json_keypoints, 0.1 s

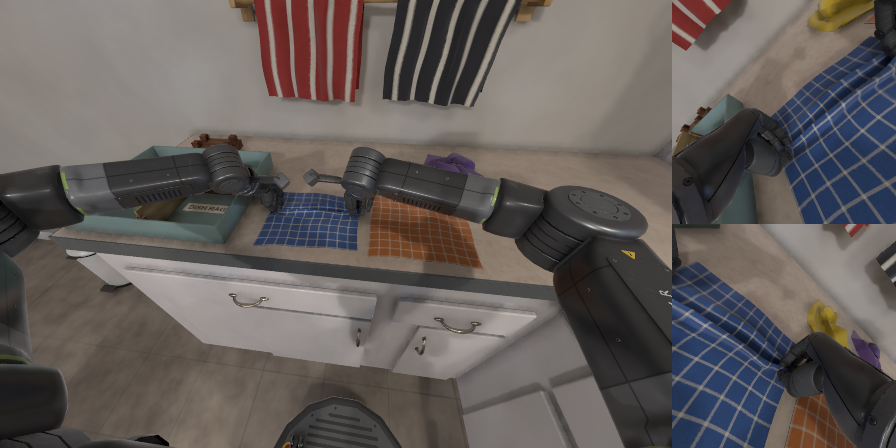R 556 34 14, 1 0 -100, 100 6 1, 0, tips 16 48 121, 18 60 125, 4 59 124, -12 54 122, -28 56 109. L 546 251 13, 4 0 -100, -100 6 -4, 0, tips 17 -45 120, 21 -58 124, 4 -59 123, -12 -58 122, -28 -60 109. Base. Head 8 42. Camera 93 13 424, 71 10 -70, 14 -99 0
{"right": {"points": [554.7, 34.7, 134.5, 546.2, 33.8, 14.4, 566.2, 35.1, 14.6], "thumb": [15.5, 47.9, 120.8], "index": [18.5, 59.6, 125.1], "middle": [4.1, 58.7, 124.4], "ring": [-12.3, 54.2, 121.6], "little": [-27.6, 55.7, 109.0]}, "left": {"points": [541.4, 251.3, 133.2, 536.2, 251.5, 12.9, 556.1, 250.4, 13.7], "thumb": [16.9, -45.2, 120.1], "index": [21.4, -58.4, 124.0], "middle": [4.0, -59.0, 122.9], "ring": [-12.3, -58.0, 121.6], "little": [-27.5, -59.9, 109.4]}, "base": [0.0, 0.0, 0.000], "head": [0.139, 0.732]}

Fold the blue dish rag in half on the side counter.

{"right": {"points": [555.4, 34.6, 130.4, 546.2, 33.5, 10.3, 566.1, 34.7, 10.5], "thumb": [21.1, 77.7, 101.3], "index": [20.0, 35.9, 114.4], "middle": [4.4, 49.2, 120.0], "ring": [-12.3, 54.5, 121.6], "little": [-27.4, 56.4, 109.0]}, "left": {"points": [541.2, 250.8, 129.0, 534.9, 251.3, 8.7, 554.9, 250.2, 9.3], "thumb": [19.9, -71.8, 104.6], "index": [19.3, -38.4, 116.0], "middle": [4.0, -52.0, 120.8], "ring": [-12.3, -56.6, 121.6], "little": [-27.6, -58.9, 109.4]}, "base": [0.0, 0.1, 0.000]}
